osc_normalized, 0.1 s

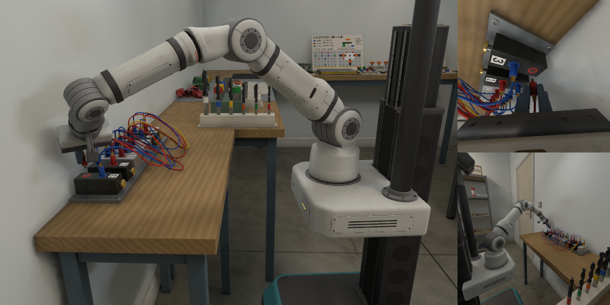R 743 163 107, 33 -56 -76, 86 51 0, 13. Base. Camera 397 1028 411, -2 -94 -33, -100 3 -2

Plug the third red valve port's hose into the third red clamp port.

[0.000, 0.000, -0.028, 0.000, 0.000, 0.000, 1.00, 0.000, 0.000, 0.000]
